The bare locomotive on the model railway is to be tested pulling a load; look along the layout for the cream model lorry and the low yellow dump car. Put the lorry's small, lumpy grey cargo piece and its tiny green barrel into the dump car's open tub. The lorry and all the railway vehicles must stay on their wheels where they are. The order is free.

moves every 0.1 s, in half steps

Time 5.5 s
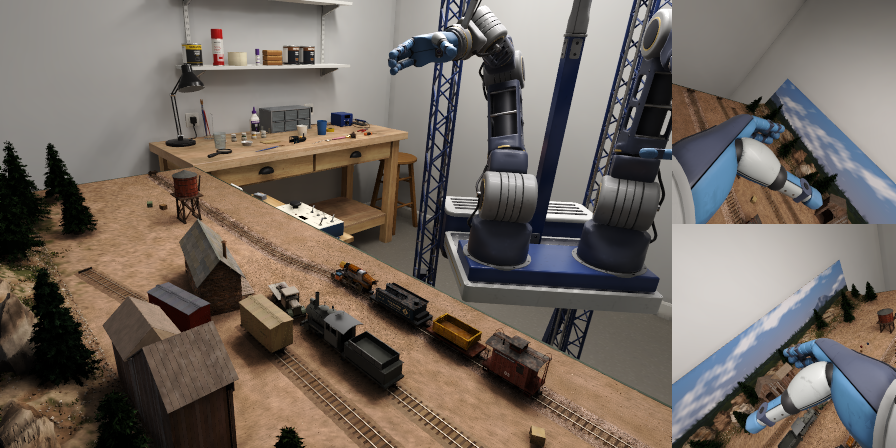C523 R538506452479522405404513524081t513490603i518589604m503590605r489590602e611518559 L622539401403495476476491597081t513510603i518411604m503411605r489410602e678494501

R501498502 L501498502
Rm500499500
Ri498500500m500484499r500491501
R500500503i496500500m500463488r500464495
Ri496500500m501453468r502446473
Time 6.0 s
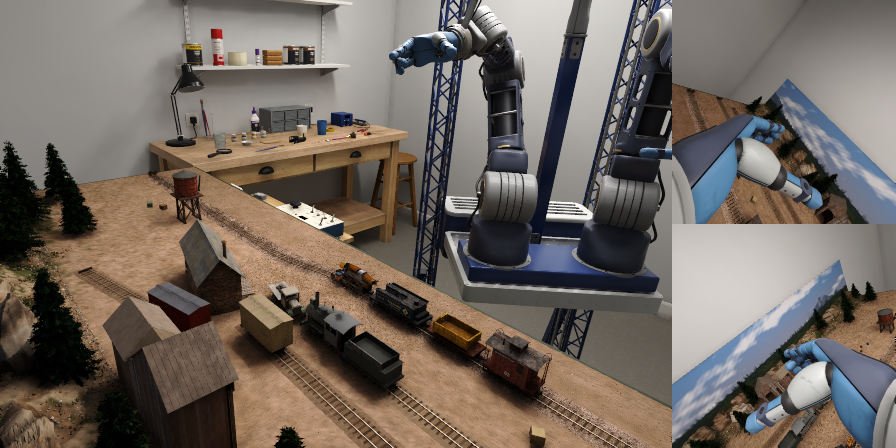C523 R538506453479522405404513524073t513490603i515589604m503562599r489566601e611518559 L622539401403495476476491597081t513510603i518411604m503411605r489410602e678494501

Ri497500500m502464463r502456456
Rm501484473r502480460
Rm501496488r501497478
Rm500498494
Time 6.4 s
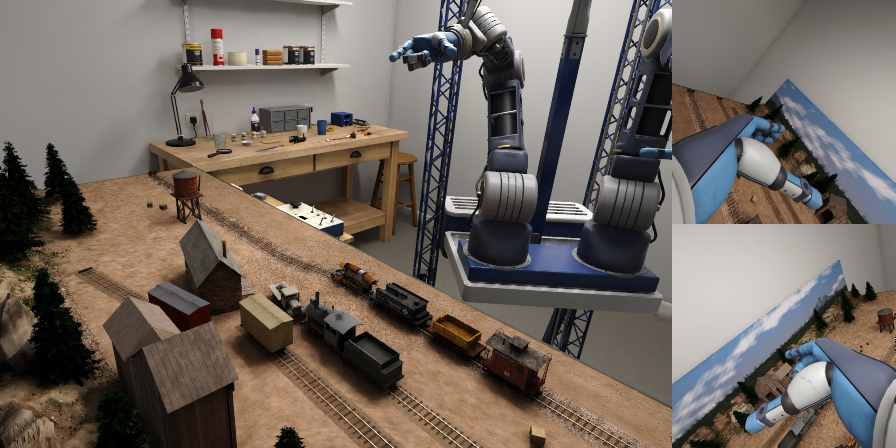C523 R538506453479522405404513524061t513490603i513589604m505537566r492534557e611518559 L622539401403495476476491597081t513510603i518411604m503411605r489410602e678494501

Rt500501500i500499500m500499496r500500497
R497502495t500508501i499491500m500500497
R490508485t500512496i500487494
R477520470t500515490i500485488
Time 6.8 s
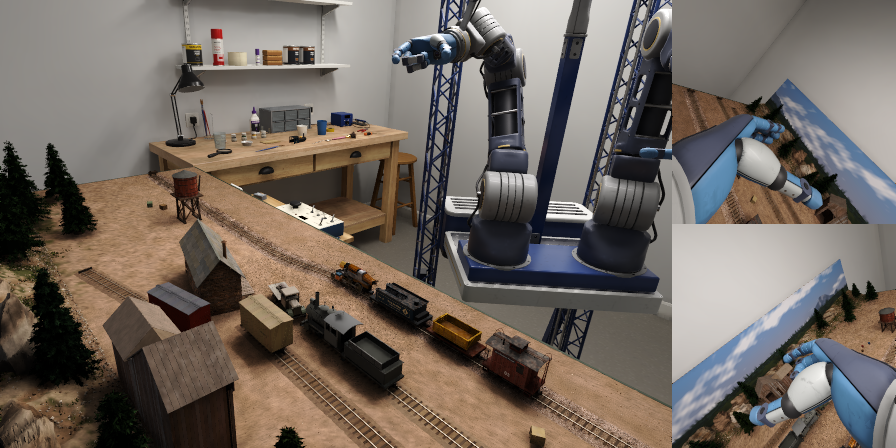C523 R536507450479522405404513524044t513500603i513576602m505537563r491534555e611517558 L622539401403495476476491597081t513510603i518411604m503411605r489410602e678494501

R462534453t500513487i500489488
R456544450t500511490i500490493
R454548459t501511495i501490498
R453550467501500502500t500506499i500499499
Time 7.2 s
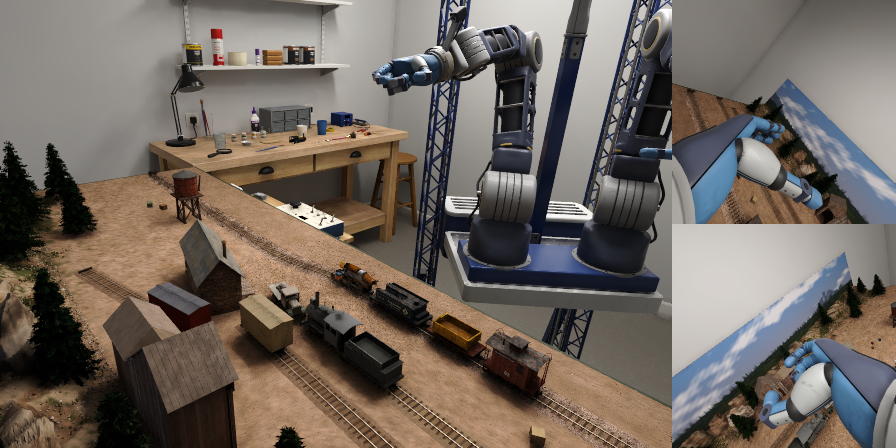C523 R527517440479522405404513524023t513514591i513563592m505537563r491534555e613507544 L622539401403495476476491597081t513510603i518411604m503411605r489410602e678494501

R456548475502498503500t500507498i501493497m500500499r500500499e514460415
R464546486506494501500t500502499i500497499m501500500r500500501e479478459
R469542495508490501500m501500500e446496503
R471538496508490501500t501501500i500500501m500500501r500500501e433504520
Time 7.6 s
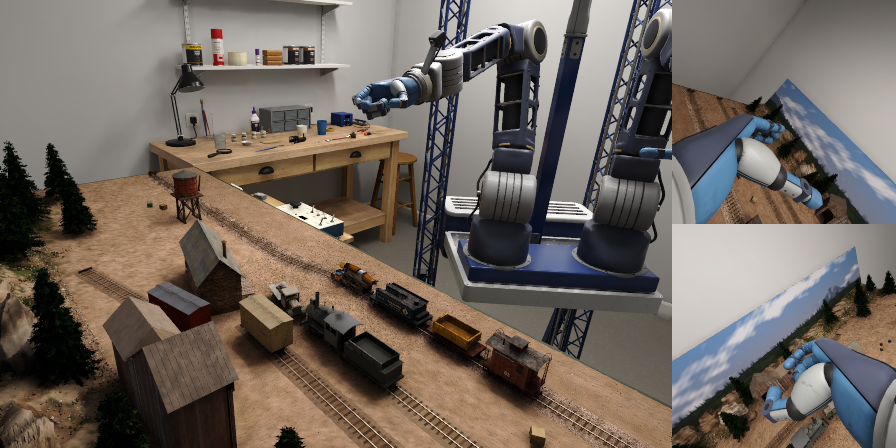C523 R519528436484527405403511520018t514518590i514560591m506537562r491534556e609501534 L622539401403495476476491597081t513510603i518411604m503411605r489410602e678494501

R469538495509492503500t500503499i501494499m499500499r500500499e434506517 L500500503
R460548499513488505500t500501500i500500501m499500500r500500499e424508514
R445572504519480506500e407516516
R435592511525474507500i499503501e392528519
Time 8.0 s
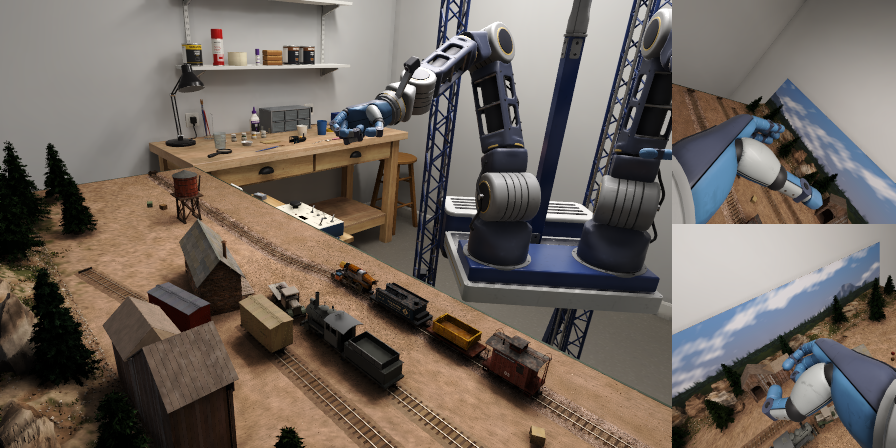C523 R509542436494537407401505508016t514519590i514559592m505537562r491534555e592503537 L622539401403495476476491597081t513510603i518411604m503411605r489410602e677494501

R434602517527474508500e393536518
R435604526528474509500
R437604532528472509500
R438604533527472508500
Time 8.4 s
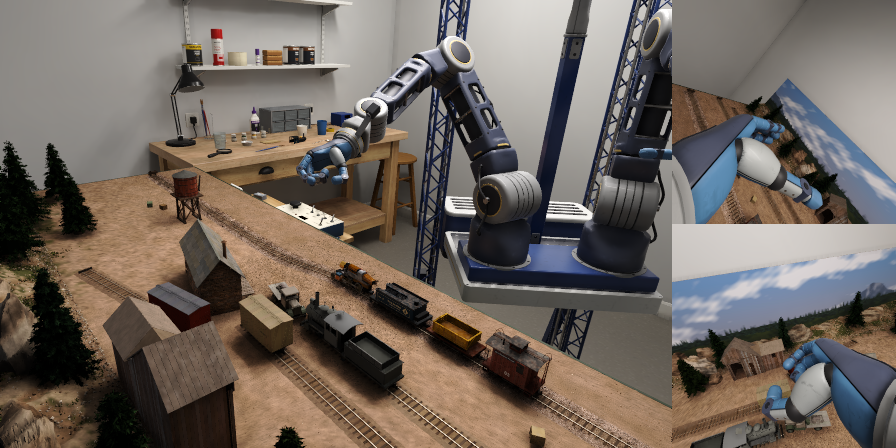C523 R495565442510556418401499487017t514519590i514560592m505537562r491534555e570512541 L622539401403495476476491597081t513510603i518411604m503411605r489410602e678494501

R441604534527474508500
R445604536528474509500
R445604536530474508500
R447604532527474508500
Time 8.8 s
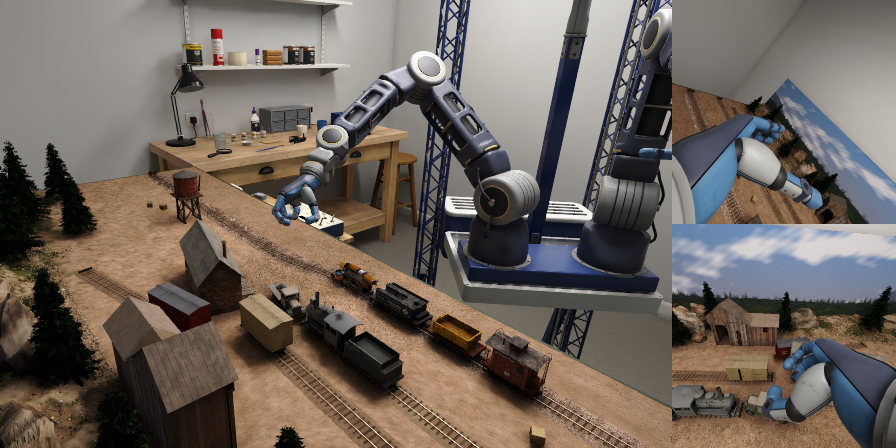C523 R483589449521573435406498467017t514519590i514560592m505537562r491534555e553521540 L622539401403495476476491597081t513510603i518411604m503411605r489410602e678494501

R451604527527474508500
R454596522525478507500 L501498502
R462580512516486506500
R473562507508492501500
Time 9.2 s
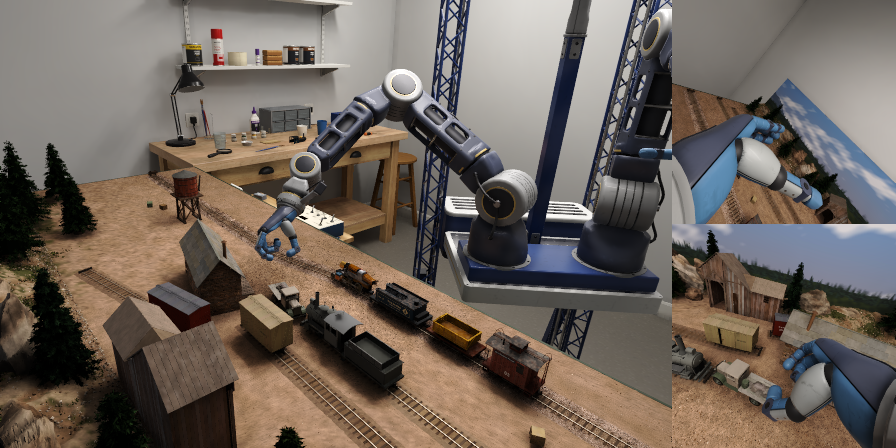C523 R474609453527582450412500453017t514519590i514560592m505537562r491534555e540532536 L622539401403495476476491597081t513510603i518411604m503411605r489410602e678494501

R484540501
R493522500501500502500
hold
hold
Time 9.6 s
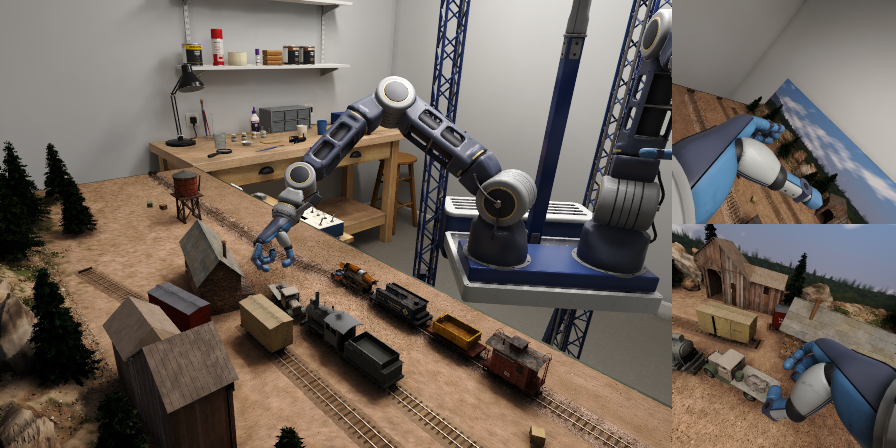C523 R472614453527583451412500452017t514519590i514560592m505537562r491534555e536536535 L622539401403495476476491597081t513510603i518411604m503411605r489410602e678494501

hold
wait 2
R500496503
R500494503
hold
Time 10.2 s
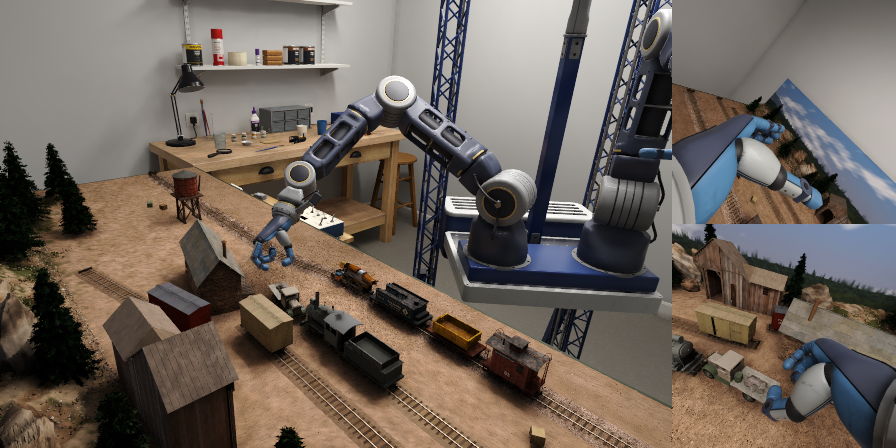C523 R472613454527583451412500453017t514519590i514560592m505537562r491534555e536536535 L622539401403495476476491597081t513510603i518411604m503411605r489410602e678494501

hold
hold
R507508493
R513518484
R517524479
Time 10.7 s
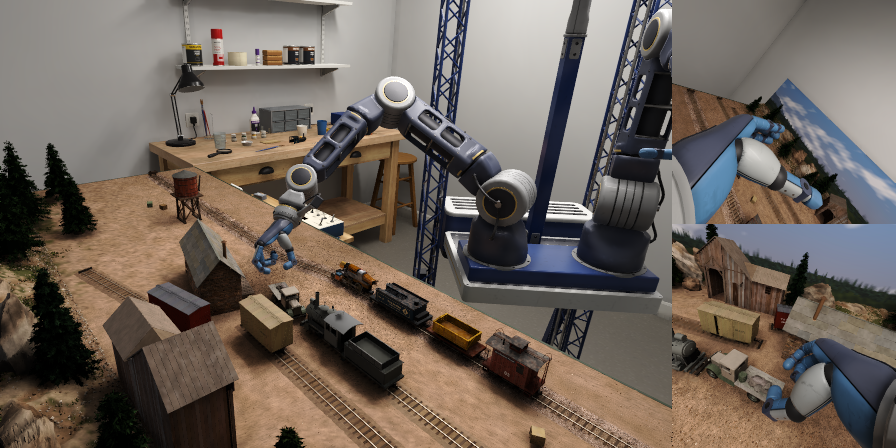C523 R473615452527583451412500453017t514519590i514560592m505537562r491534555e536537534 L622539401403495476476491597081t513510603i518411604m503411605r489410602e678494501

R517524479
R513524481
R510522486
R507516493
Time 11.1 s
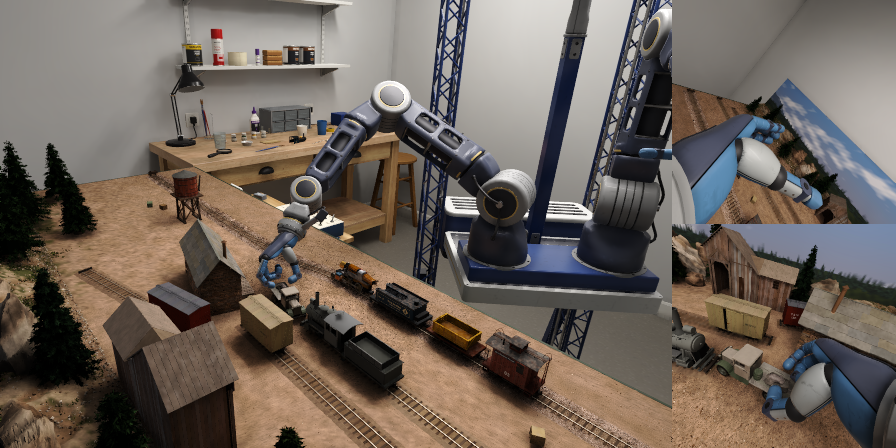C523 R476621447527583451412500453017t514519590i514560592m505537562r491534555e533539533 L622539401403495476476491597081t513510603i518411604m503411605r489410602e678494501

R503508498
R501502502
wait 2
R501498502
Rt501505500i501495499
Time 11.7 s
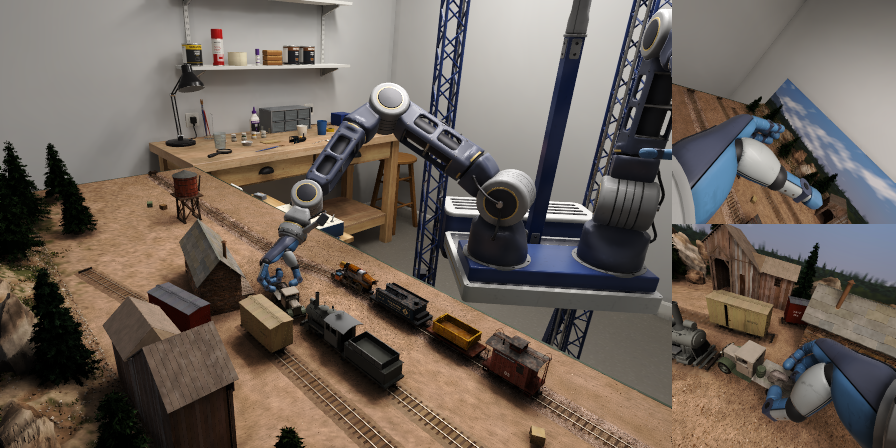C523 R476622447527583451412500453017t514519590i514560592m505537562r491534555e532540533 L622539401403495476476491597081t513510603i518411604m503411605r489410602e678494501

hold
Ri501495500
Ri500495500
Rt500501500
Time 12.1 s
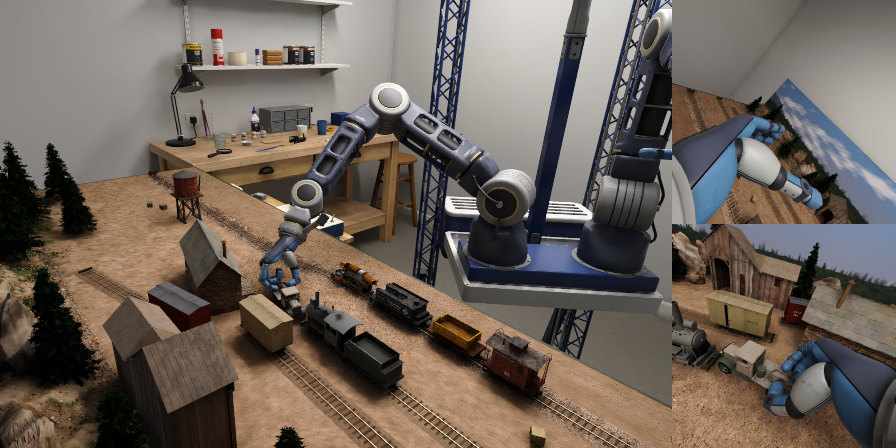C523 R476622447527583451412500453010t515524590i515555592m505537562r491534555e532540533 L622539401403495476476491597081t513510603i518411604m503411605r489410602e678494501

Rt500501500i500495500
Rt500503500i501495500
Rt500499500i500499500
Rt500502498i500498498m500500499r500500499
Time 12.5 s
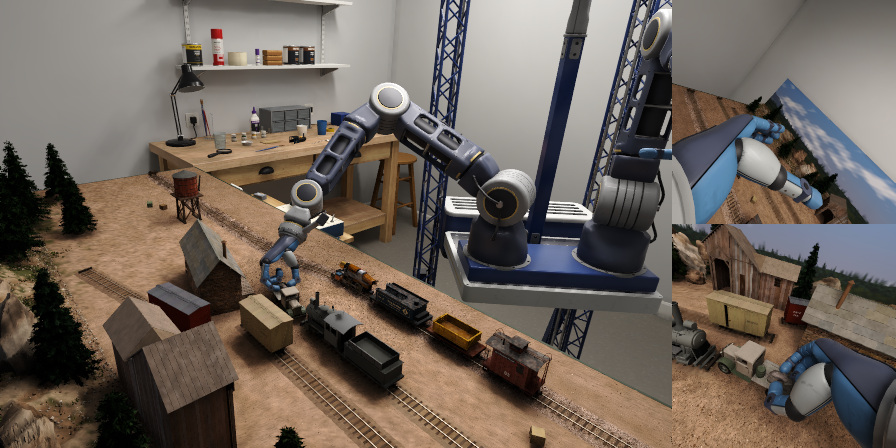C523 R476622447527583451412500453008t515524591i515552592m505537562r491534555e533540533 L622539401403495476476491597081t513510603i518411604m503411605r489410602e678494501

Rt500504498i500497497m500500497r500500497
Ri501496498
Rm500500497
Rm500500497r500500498
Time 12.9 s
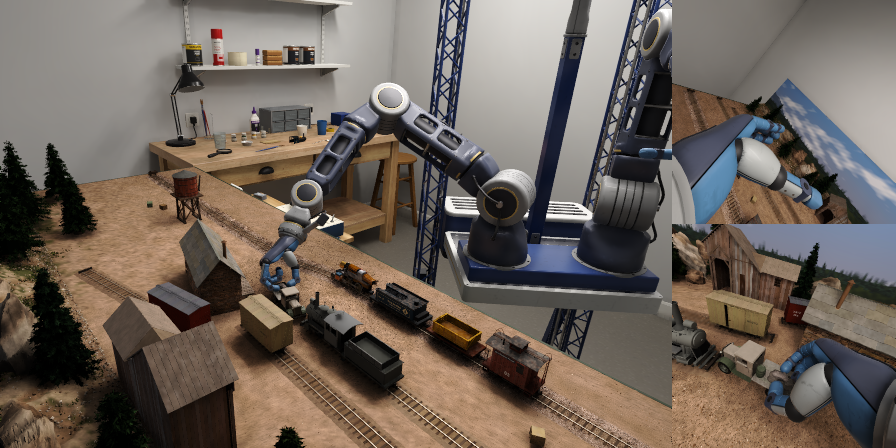C523 R476622447527583451412500453008t515524590i515552592m505537559r491534552e533540533 L622539401403495476476491597081t513510603i518411604m503411605r489410602e678494501

Rr500500498
hold
Rt500504498m501500497r500501498
R501490502
R501478502
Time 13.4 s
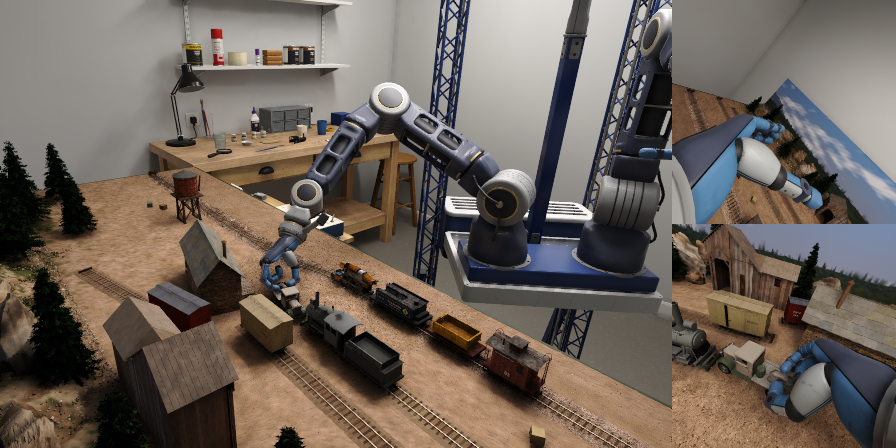C523 R476622447527583451412500453008t515524590i515552592m506537555r491535549e533540533 L622539401403495476476491597081t513510603i518411604m503411605r489410602e678494501

R507462500500498500500
R517450496498494501500m500501499r500501499
R542448483498478504500
R567450470495460506500
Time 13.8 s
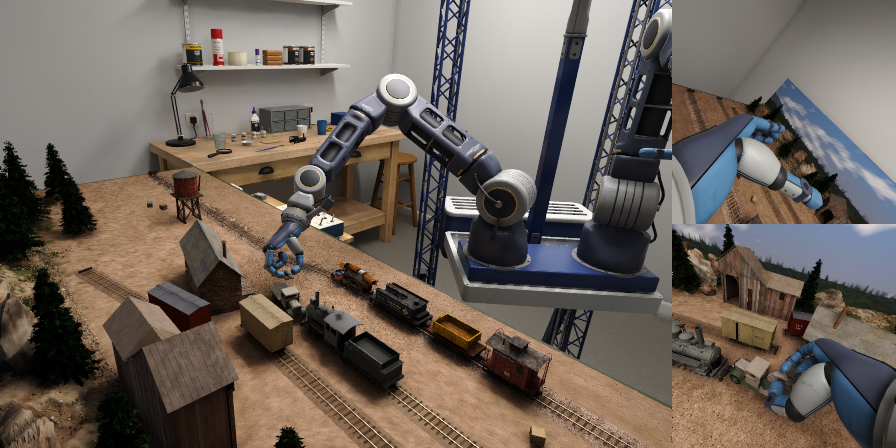C523 R481612445529583452416498446008t515524590i515552592m506537554r491536548e537534533 L622539401403495476476491597081t513510603i518411604m503411605r489410602e678494501

R581458463491448508500
R588466458491442511500
R591472456491438511500
R593476455490436510500
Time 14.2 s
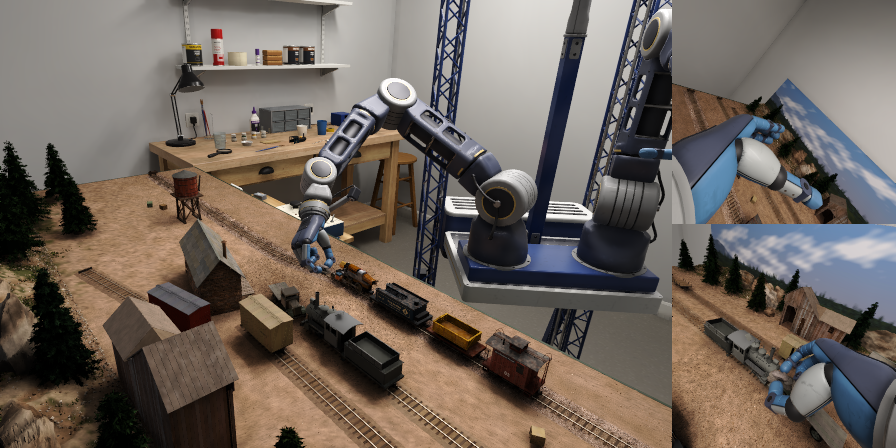C523 R500605436541583462446489417008t515524590i515552592m506538554r491536548e536538537 L622539401403495476476491597081t513510603i518411604m503411605r489410602e678494501

R593482455490438510500
R593486455491438511500
R596488455491438511500
R597492454491438511500
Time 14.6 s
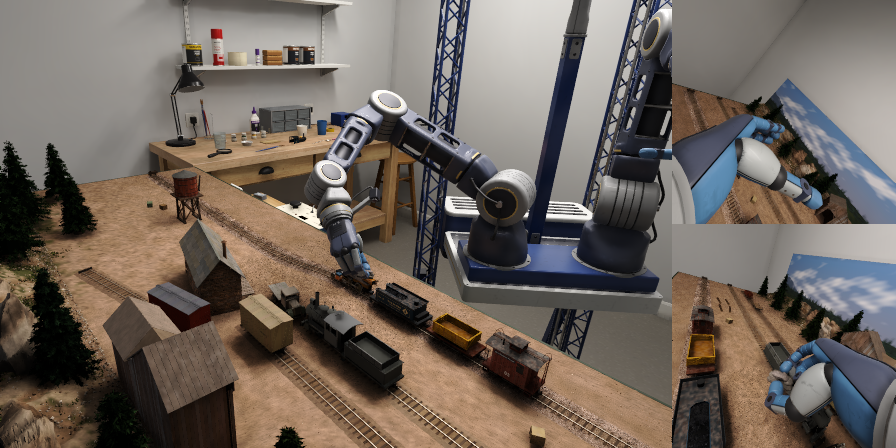C523 R521602426548585478492480402008t515524590i515552592m506538554r491536548e530545532 L622539401403495476476491597081t513510603i518411604m503411605r489410602e678494501

R595498454491438511500
R595502454490438510500
R595508454490440510500
R594514457491442511500
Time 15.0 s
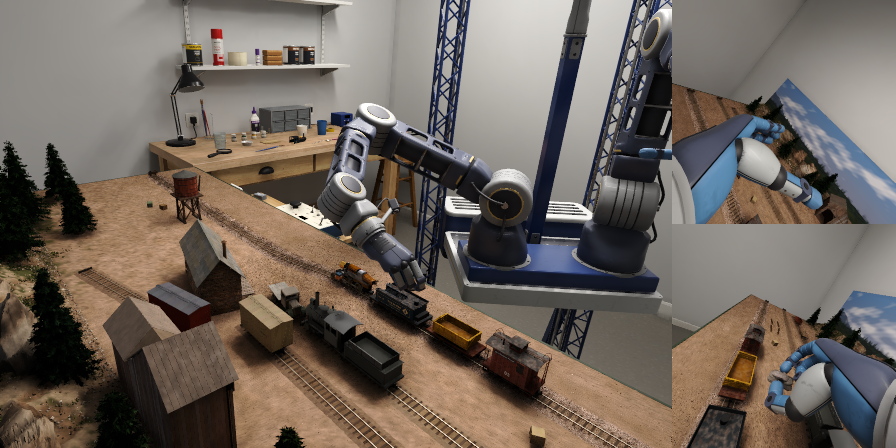C523 R541603416548588495538474411008t515524590i515552592m506538554r491536548e522551518 L622539401403495476476491597081t513510603i518411604m503411605r489410602e678494501

R580518464494456509500
R563520471496472505500
R543518482497486502500
R526512492498494501500
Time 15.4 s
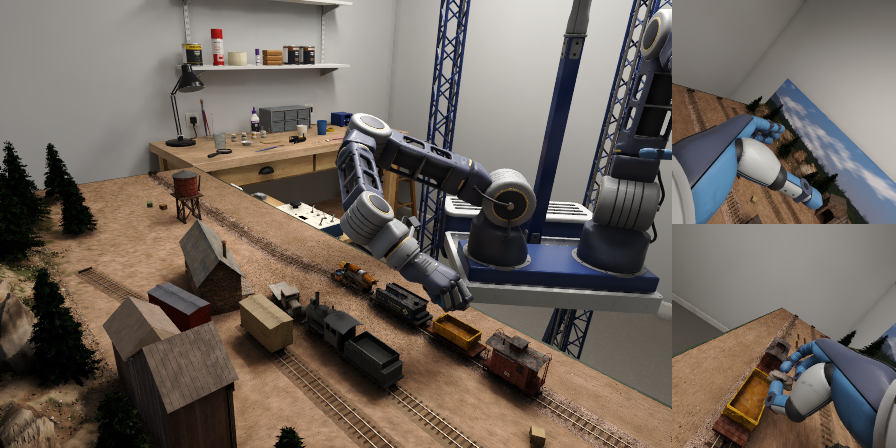C523 R555607410544590503560473424008t515524590i515552592m506538554r491536548e518555505 L622539401403495476476491597081t513510603i518411604m503411605r489410602e678494501

R510506498
hold
hold
hold
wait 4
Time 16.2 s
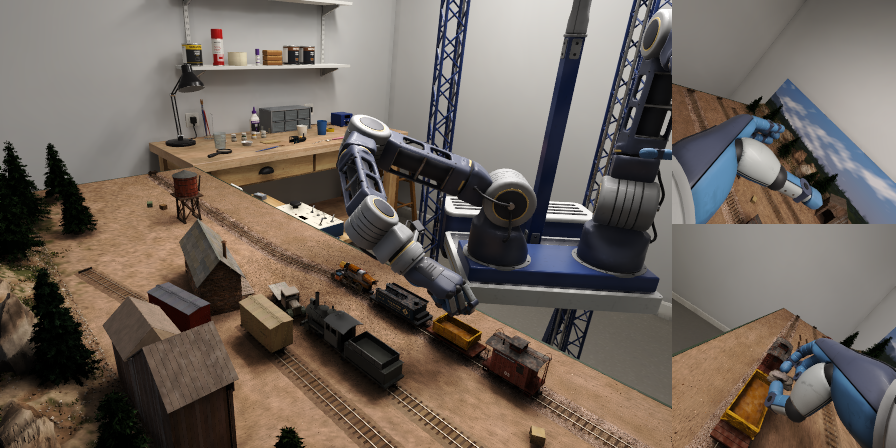C523 R557608409543590503560473425008t515524590i515552592m506538554r491536548e518555504 L622539401403495476476491597081t513510603i518411604m503411605r489410602e678494501

R507508503
R514520502
R522526500
R524528500500502500500
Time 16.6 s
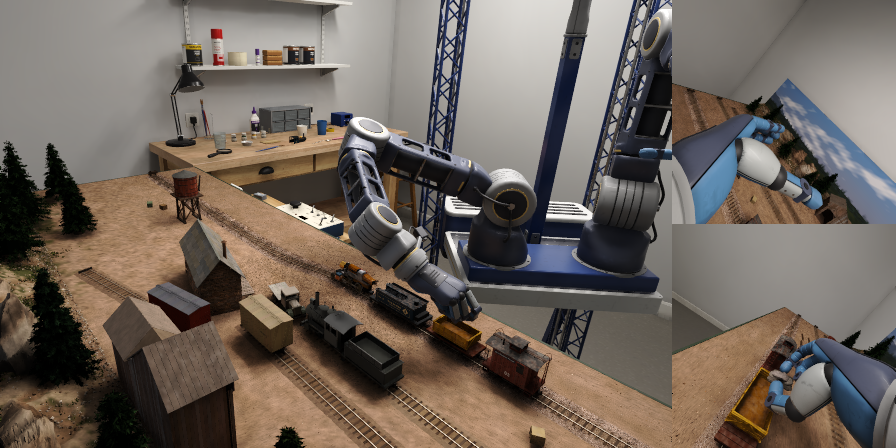C523 R559612409543590503560473425008t515524590i515552592m506538554r491536548e517556503 L622539401403495476476491597081t513510603i518411604m503411605r489410602e678494501

R517526500
R508522501
R501516502
R500510503
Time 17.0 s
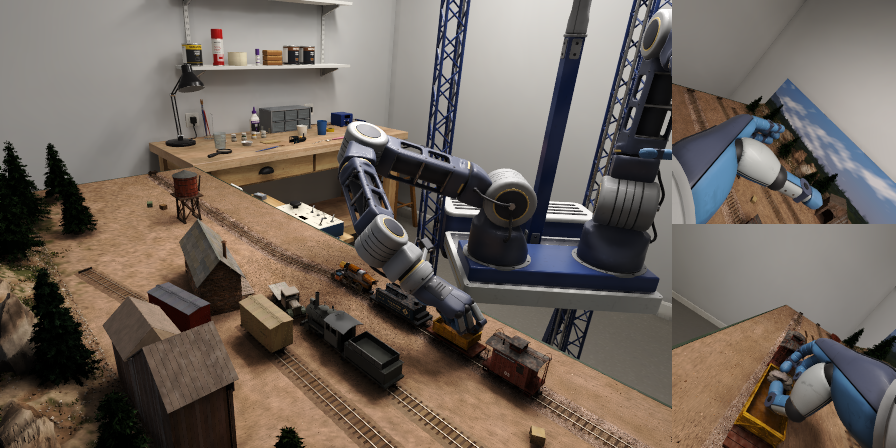C523 R561617409543590503560473424008t515524590i515552592m506538554r491536548e517559502 L622539401403495476476491597081t513510603i518411604m503411605r489410602e678494501

hold
Rt501504499
R501498502
hold
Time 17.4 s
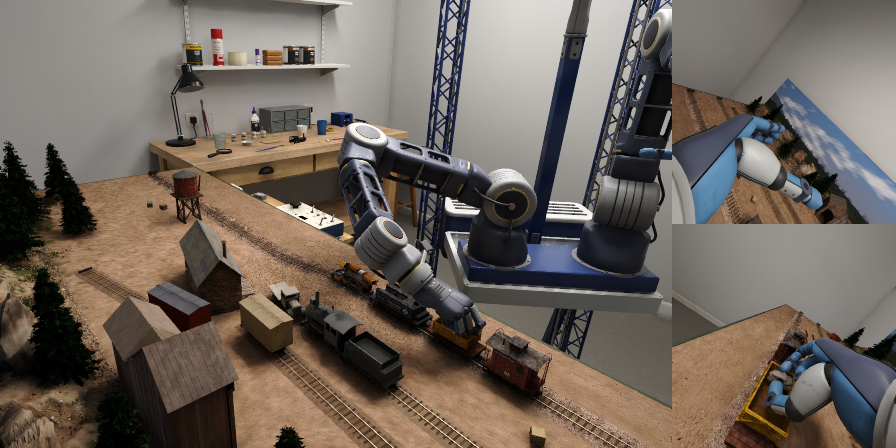C523 R561618409543590503560473424008t515524591i515552592m506538554r491536548e516559502 L622539401403495476476491597081t513510603i518411604m503411605r489410602e678494501

hold
hold
Rt500502499i500498499
Rt499500500i500500501
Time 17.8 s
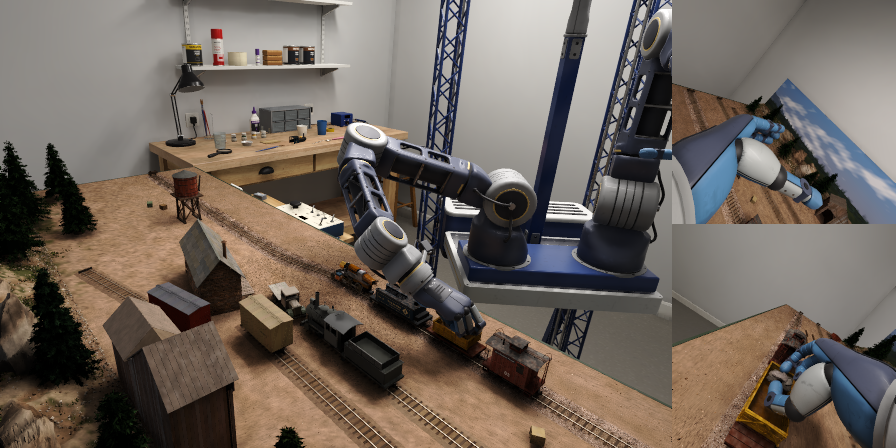C523 R561618409543590503560473424008t515524591i515552592m506538554r491536548e516559502 L622539401403495476476491597081t513510603i518411604m503411605r489410602e678494501

Rt500498500i500502500
Rt500495500i500505500
Rt500497500i499506499m500499502r500499502
Rm500499505r500499504
